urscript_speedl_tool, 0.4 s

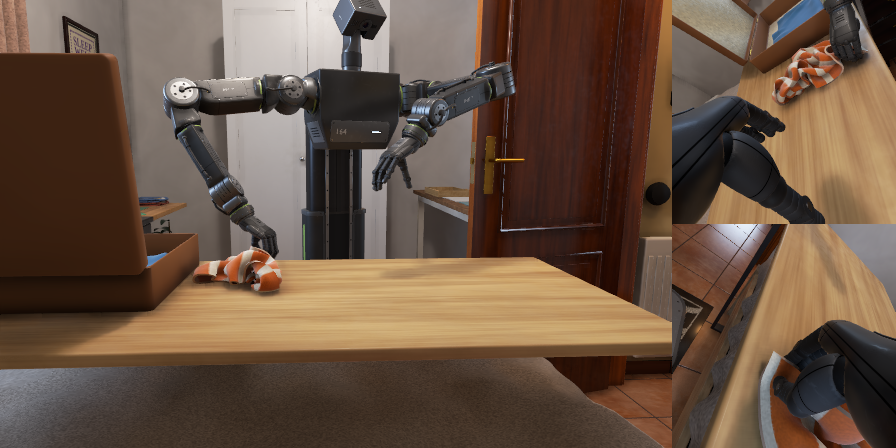R -191 278 1182, -2 100 1, 98 2 -22, 0, tips 14 41 99, 16 53 105, 3 52 104, -10 49 103, -23 50 92. L 137 79 1113, 0 100 0, 89 0 46, 81, tips 13 10 103, 17 -85 105, 3 -90 105, -11 -91 102, -23 -86 87. Base. Camera 1090, 0 15 99, 100 0 0

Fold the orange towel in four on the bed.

speedl(in_tool([0.000, -0.011, -0.001, 0.00, 0.00, 0.00]), a=5) # right
rq_move(255) # right
set_thumb([0.000, 0.006, -0.004]) # right
set_index([0.000, -0.005, -0.003]) # right
set_middle([0.000, -0.007, -0.001]) # right
set_ring([0.000, -0.004, 0.000]) # right
set_little([0.000, -0.004, 0.000]) # right
speedl(in_tool([0.000, 0.000, 0.000, 0.00, 0.00, 0.00]), a=5) # left
rq_move(0) # left
set_thumb([0.000, 0.000, 0.000]) # left
set_index([0.000, 0.000, 0.000]) # left
set_middle([0.000, 0.000, 0.000]) # left
set_ring([0.000, 0.000, 0.000]) # left
set_little([0.000, 0.000, 0.000]) # left
set_base([0.000, 0.000, 0.000])
